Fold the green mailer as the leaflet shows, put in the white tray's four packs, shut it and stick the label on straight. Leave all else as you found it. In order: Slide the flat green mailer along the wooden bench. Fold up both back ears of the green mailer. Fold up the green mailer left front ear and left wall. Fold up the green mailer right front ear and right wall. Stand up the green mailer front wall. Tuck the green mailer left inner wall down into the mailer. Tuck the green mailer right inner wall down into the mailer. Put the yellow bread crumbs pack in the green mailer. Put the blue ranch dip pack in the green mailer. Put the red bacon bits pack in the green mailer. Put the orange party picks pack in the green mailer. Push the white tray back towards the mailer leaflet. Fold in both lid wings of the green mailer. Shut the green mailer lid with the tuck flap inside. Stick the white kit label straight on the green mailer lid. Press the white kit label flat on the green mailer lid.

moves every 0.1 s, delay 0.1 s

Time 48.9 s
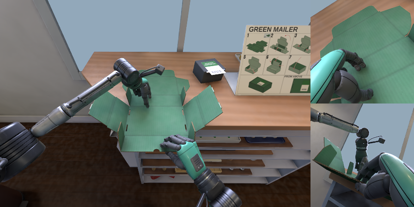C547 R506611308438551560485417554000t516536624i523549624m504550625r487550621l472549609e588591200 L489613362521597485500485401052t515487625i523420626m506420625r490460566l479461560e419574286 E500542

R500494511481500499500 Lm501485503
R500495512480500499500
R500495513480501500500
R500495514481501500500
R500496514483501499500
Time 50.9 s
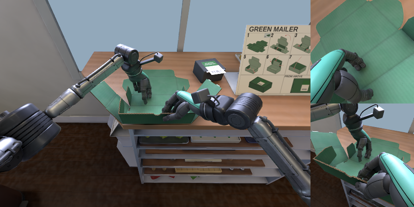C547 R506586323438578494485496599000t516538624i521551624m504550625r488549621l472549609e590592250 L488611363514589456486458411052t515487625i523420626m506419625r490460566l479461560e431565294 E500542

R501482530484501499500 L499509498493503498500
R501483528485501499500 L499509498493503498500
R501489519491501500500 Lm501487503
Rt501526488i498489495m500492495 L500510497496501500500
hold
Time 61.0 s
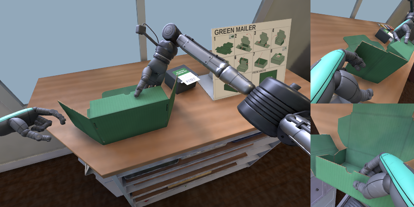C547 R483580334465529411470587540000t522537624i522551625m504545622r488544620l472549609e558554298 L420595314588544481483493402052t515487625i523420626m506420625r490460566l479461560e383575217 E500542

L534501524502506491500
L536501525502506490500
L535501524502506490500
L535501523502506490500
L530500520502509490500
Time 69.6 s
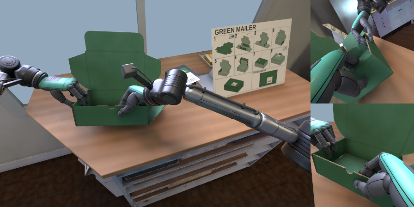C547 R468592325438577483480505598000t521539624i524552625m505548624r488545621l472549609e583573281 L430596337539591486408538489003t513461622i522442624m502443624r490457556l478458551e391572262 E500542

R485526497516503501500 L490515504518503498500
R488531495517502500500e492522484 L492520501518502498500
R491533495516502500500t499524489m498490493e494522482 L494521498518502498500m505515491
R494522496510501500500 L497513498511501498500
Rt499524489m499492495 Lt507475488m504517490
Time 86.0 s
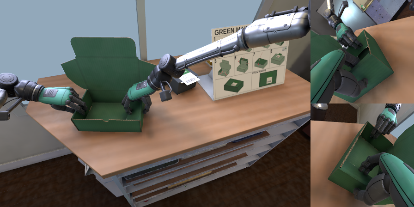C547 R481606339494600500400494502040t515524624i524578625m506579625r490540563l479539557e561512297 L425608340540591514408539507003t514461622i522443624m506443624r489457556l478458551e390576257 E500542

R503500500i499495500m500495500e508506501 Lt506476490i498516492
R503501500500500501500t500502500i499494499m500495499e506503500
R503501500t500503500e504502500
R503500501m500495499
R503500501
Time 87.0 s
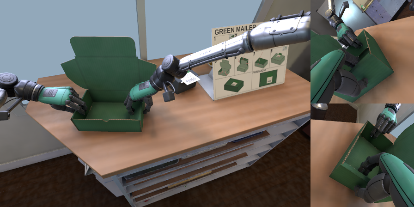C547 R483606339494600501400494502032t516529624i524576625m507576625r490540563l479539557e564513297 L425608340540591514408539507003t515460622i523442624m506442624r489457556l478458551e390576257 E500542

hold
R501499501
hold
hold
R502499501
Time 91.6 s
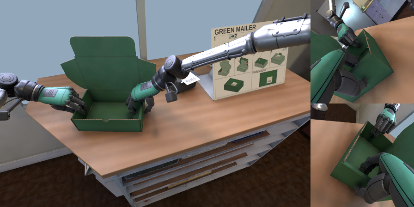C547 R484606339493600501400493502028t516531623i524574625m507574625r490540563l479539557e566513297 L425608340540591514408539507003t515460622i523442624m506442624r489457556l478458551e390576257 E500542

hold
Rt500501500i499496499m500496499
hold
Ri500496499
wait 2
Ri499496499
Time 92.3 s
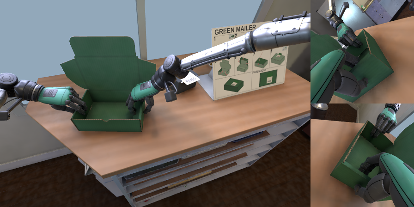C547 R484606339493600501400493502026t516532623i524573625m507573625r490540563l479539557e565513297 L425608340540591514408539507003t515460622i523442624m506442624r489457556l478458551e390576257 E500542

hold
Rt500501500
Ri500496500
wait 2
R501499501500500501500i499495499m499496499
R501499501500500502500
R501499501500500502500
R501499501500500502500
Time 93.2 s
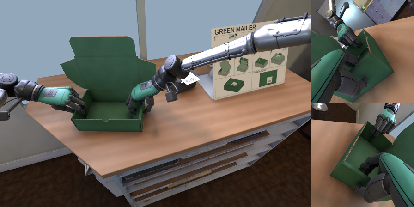C547 R484606339492600501400492502025t516532623i524572625m506572625r490540563l479539557e566514297 L425608340540591514408539507003t515460622i523442624m506442624r489457556l478458551e390576257 E500542

R502499501500501503500
hold
hold
R501500501500500501500
hold
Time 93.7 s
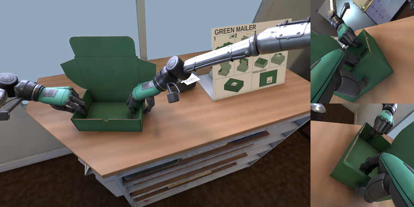C547 R484606339489599501401489502025t516532623i523572625m506572625r490540563l479539557e569515297 L425608340540591514408539507003t515460622i523442624m506442624r489457556l478458551e390576257 E500542

R501501501500500500500
R501502501500500499500
R502502501
R502501501500500501500
R503500501500500503500
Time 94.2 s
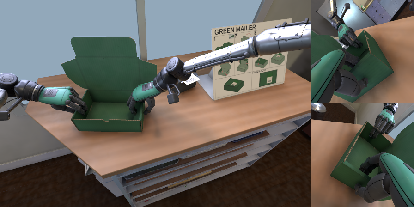C547 R484607339489599501401489502025t516532623i523572625m506572625r490540563l479539557e569516297 L425608340540591514408539507003t515460622i523442624m506442624r489457556l478458551e390576257 E500542

R504500501500500504500
R504500501500500505500
R504500501500500505500
R504500501499501505500t500501500m500496499
R504500500499501505500t500502500i500495499r500500499
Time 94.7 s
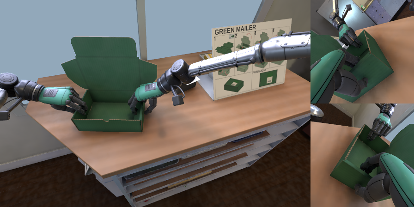C547 R485606339481598501402481502025t516532623i523572625m506572625r490540563l479539557e574520296 L425608340540591514408539507003t515460622i523442624m506442624r489457556l478458551e390576257 E500542

R504500500500500505500t500503499i500494499m500495498l500500499
Rt500504499i500493499m500494498 Lt505478491
R503500501t500505499i499492499m500493498l500501499
Rt500505499r500500499
Rt500505499i499492498m500493498
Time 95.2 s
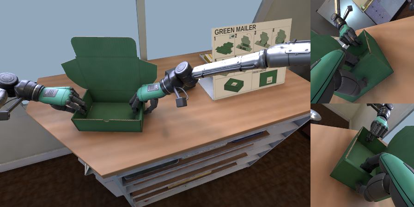C547 R485606339477597501403477502018t516537622i524570626m506570625r490541562l479540556e577523296 L425608340540591514408539507003t515460622i523442624m506442624r489457556l478458551e390576257 E500542

Rt500506498i499491498m500492498r500500499l500500499
Rt500507498i499491498m500492498
R501499501t500506498i499493498m500494498r500500499
R499499501499500494500t500502499i500498499m500498499r500501500
R496500501499500487500t500499500i500501500m500501500r500500501l500500501
R494500501500500484500t500498500i500502500m500502500r500500501
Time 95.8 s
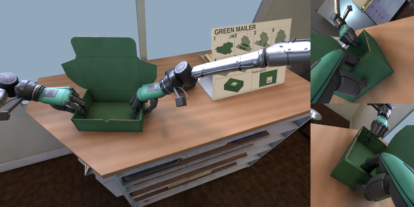C547 R485607339483599500401483502017t516538622i524569625m506569625r490541561l478540555e570518297 L425608340540591514408539507003t515460622i523442624m506442624r489457556l478458551e390576257 E500542

R494500500500500485500t500498500i500502500m500503500
R497501500500501491500t500499500i500502500e480488500
R499501501i500502500m500502500
R500500501500500499500
hold
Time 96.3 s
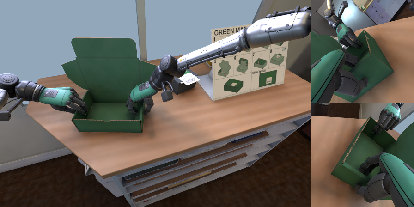C547 R484607339500600500400500503024t516534622i524572625m506572625r490541562l478540556e561512297 L425608340540591514408539507003t515460622i523442624m506442624r489457556l478458551e390576257 E500542

hold
hold
hold
Rt499499500i500498500m500499500r500499504l501499503
R500501500500500501500t501514496i499491498m500491498r500499502l501499502e504504501
Rt503527489i498484496m499485495r500500498l501500499e507506501
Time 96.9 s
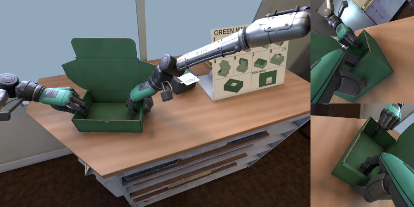C547 R484607339500600501400500502024t516534622i524572625m506572624r490540564l479539558e562512297 L425608340540591514408539507003t515460622i523442624m507442624r489457556l478458551e390576257 E500542

Rt504530486i498483495m499484494r500500497
Rt504529486i499484496m499485495r500500497l501500498
R499500501500500501500r500500497l500500498
Rt504529485i498484495m500485494l500500498
R500501500r500500497l500500498
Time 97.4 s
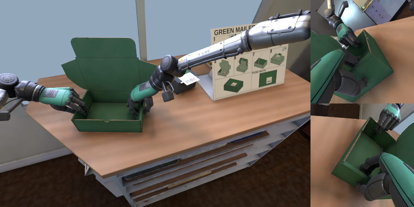C547 R484607339498600501400498502015t516538622i524567625m506568624r490541560l479540555e564513297 L425608340540591514408539507003t515460622i523442624m507442624r489457556l478458551e390576257 E500542

R500500500500500501500l500501498
hold
Rr499501498l500501498
R500501501499500500500
hold
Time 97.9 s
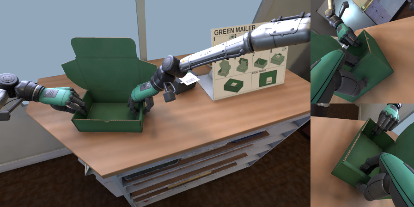C547 R484607339497600501400497502014t516538622i523567625m507568624r490541557l478541552e565514297 L425608340540591514408539507003t515460622i523442624m507442624r489457556l478458551e390576257 E500542

R500500500500500500500r500502499l500501499
R500500500
hold
hold
R500500501500500501500
R500499501500500503500
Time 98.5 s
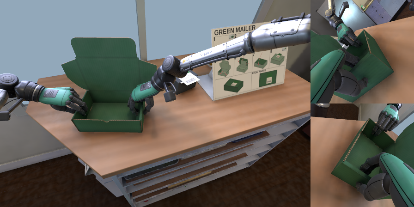C547 R485607339497600500400497502014t516538622i523568625m507568624r490543556l478542551e566514297 L425608340540591514408539507003t515460622i523442624m507442624r489457556l478458551e390576257 E500542

R500499500500500503500
R499499500500500504500
R500499500500500507500
R501499500500500509500
R501500501500500511500t503527486m499485493
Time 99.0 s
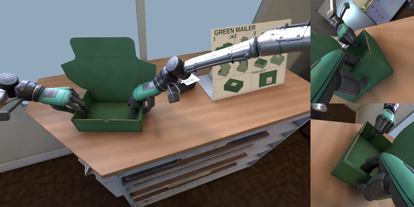C547 R485606339487599501401487502013t516539621i523567625m507567624r490543556l478542551e572519297 L425608340540591514408539507003t515460622i523442624m507442624r490457556l478458551e390576257 E500542

R501500501500500512500
R502499500500501512500
R502499500499501512500
R502500501499500512500
R502500501499500511500
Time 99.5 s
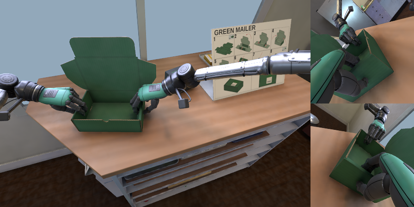C547 R485606339468595501405468501012t516540621i523566625m507567624r490544557l478542551e583531294 L425608340540591514408539507003t515460622i523442624m507442624r490457556l478458551e390576257 E500542

R502499501499501508500
hold
Rt503525488m499485493
hold
Rt502519491i499488496m499488494
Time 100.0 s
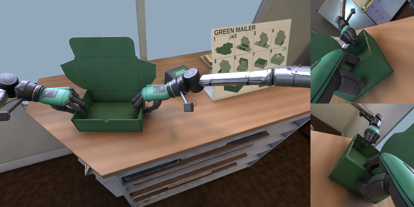C547 R485606339461592502408461501011t516541621i523567625m507567625r490544557l478542551e585535293 L425608340540591514408539507003t515460622i523442624m507442624r490457556l478458551e390576257 E500542

Rt501507497i500496499m500496498r500500499
Rt500499500i500501500m500501500r500500499
Rt500499500i500501500m500502500r500500499
Rt500499500i500501500r500500501
Rr500500501
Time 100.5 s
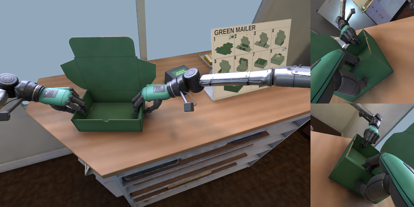C547 R485605339460592501408460502015t516539621i523568625m507569625r490544557l478542550e585535293 L425608340540591514408539507003t515460622i523442624m507442624r490457556l478458551e390576257 E500542

R499501500500500499500
R498501500500500494500
R496500501499499489500
R495500501499499486500
R495501501500500484500i500499500m500499500
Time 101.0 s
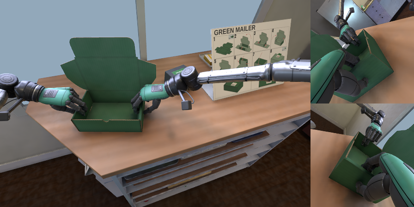C547 R485606339470595500405470501017t516537621i523569625m507569625r490544558l478542550e579527296 L425608340540591514408539507003t515460622i523442624m507442624r489457556l478458551e390576257 E500542

R495501502500500484500t500502499i500497500m500497500
R496501502500499485500i500496500
R497500502500499490500t500503499
Rt500504499
hold
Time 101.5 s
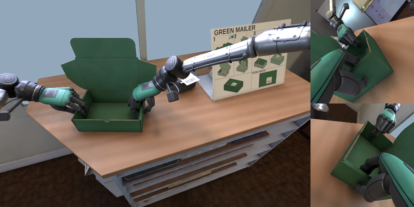C547 R484606339493600500400493501015t516536622i523566625m507566625r490544558l478542550e567516297 L425608340540591514408539507003t515460622i523442624m507442624r489457556l478458551e390576257 E500542

Rt500505498i499499499
Rt499493502i501500500m500497500r500496509l501497509
Rt499499501i500497499m500497499r500496508
R500501501t501514496i499490498m499491497r500498504l501499505
Rt503529488i498483495m499485493r500500497l500501498
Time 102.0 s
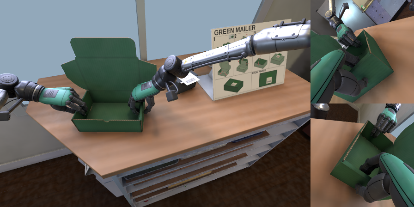C547 R484606340493600500400493500016t515534623i523565625m507565625r490540565l479539558e567516297 L425608340540591514408539507003t515460622i523442624m507442624r489457556l478458551e390576257 E500542

Rt504530485i498483494m499484492l501500497
Rt504531485i498481493m499483492r500500497l501500498
R501500500500500501500m499483492r500500497l501501498
Rl500500498
Rr500501497l500500498
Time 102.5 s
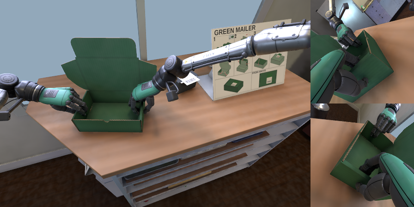C547 R485606340492600500400492501010t516538623i524563625m507563624r490540560l479540554e568517297 L425608340540591514408539507003t515460622i523441624m507442624r489457556l478458551e390576257 E500542

Rl500500498
R500501500500500501500
R501501500500500503500r500501498l500501499
R502501500500500506500
R502500500500500509500
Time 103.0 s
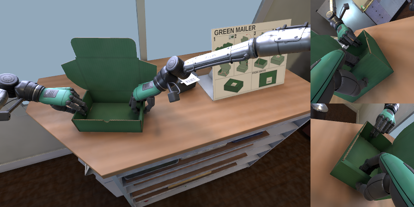C547 R485606340489599500401489501010t516538622i524563625m507563624r490541557l479540552e571519297 L425608340540591514408539507003t515460622i523441624m507442624r489457556l478458551e390576257 E500542

R502500500500500511500t503528485r499501499l500501499
R503500500500500511500
R503500501500500511500
R502500501
hold
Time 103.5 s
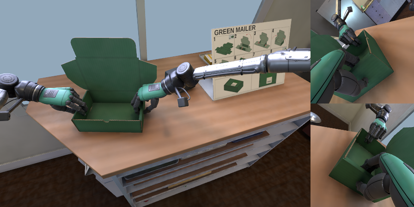C547 R485606339471596501404471500008t516540622i524563625m507563625r489543557l478542551e580529295 L425608340540591514408539507003t515460622i523441624m507441624r489457556l478458551e390576257 E500542

Rt503526486i496480492m498483491r500500499
hold
R501500501499501502500
R501500501499501504500
R502500501499501506500
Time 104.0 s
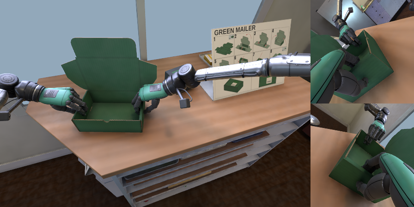C547 R485606339469595501405469500008t515540622i522562625m505562625r490543557l478542551e581530295 L425608340540591514408539507003t515460622i523441624m507441624r489457556l478458551e390576257 E500542

R502500501499500508500
R503500502499501508500
R503500502500501508500
R503500501500501508500
R503500501499501508500t504525488m501483491
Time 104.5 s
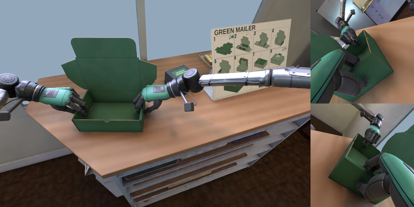C547 R485606339458591501409458500006t515541621i522562625m504562625r489543558l478542551e586538293 L425608340540591514408539507003t515460622i523441624m507441624r489457556l478458551e390576257 E500542

R503500501498501508500
Rt504525488i498480491m500482491
hold
R501498501500500502500
hold
